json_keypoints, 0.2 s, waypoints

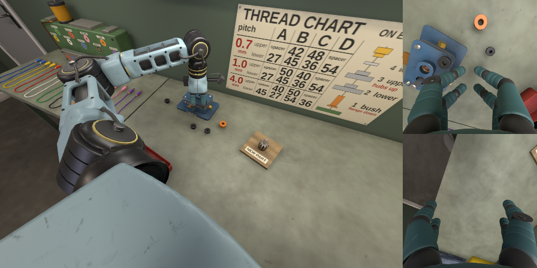R 376 -249 270, -1 0 -100, 66 75 -1, 112, tips 19 -66 131, 19 66 131, -19 66 131, -19 -66 131. L 409 399 105, 0 -1 -100, -68 -73 0, 14, tips 19 15 131, 19 -15 131, -19 -14 131, -19 15 131. Base. Head 47 52. Camera 103 55 514, 42 44 -79, 73 -68 0
{"right": {"points": [377.2, -249.9, 389.5, 332.3, -299.0, 269.9, 418.8, -199.6, 269.2], "thumb": [18.6, -65.9, 131.1], "index": [18.6, 65.7, 131.2], "middle": [-18.6, 65.7, 131.2], "ring": [-18.6, -65.7, 131.2]}, "left": {"points": [409.5, 399.7, 225.3, 397.8, 386.6, 105.4, 420.8, 411.5, 105.3], "thumb": [18.7, 14.8, 131.4], "index": [18.6, -15.3, 131.1], "middle": [-18.6, -13.9, 131.2], "ring": [-18.6, 15.1, 131.1]}, "base": [0.0, 0.0, 0.000], "head": [0.816, 0.916]}

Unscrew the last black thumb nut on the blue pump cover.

{"right": {"points": [377.4, -250.0, 389.5, 332.4, -299.1, 269.9, 418.8, -199.8, 269.1]}, "left": {"points": [448.0, 414.1, 242.6, 436.4, 411.2, 122.6, 459.6, 416.4, 122.6], "thumb": [18.7, 11.6, 130.3], "index": [18.6, -11.3, 129.3], "middle": [-18.6, -8.7, 129.4], "ring": [-18.6, 10.5, 129.3]}, "base": [0.0, 0.0, -0.001]}
